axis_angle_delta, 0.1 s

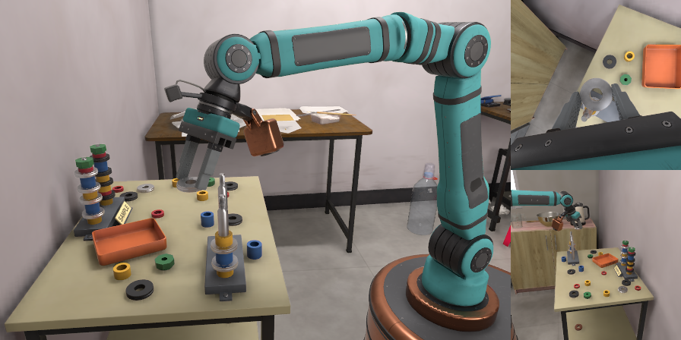R 787 347 228, 32 30 -90, 68 -73 0, 51. Camera 668 1002 489, 1 -94 -35, -100 0 -1

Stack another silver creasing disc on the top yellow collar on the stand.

position: -4.5 -0.3 -0.5; rotation: -0.04 0.03 1.00 1.8; gripper: 4.1
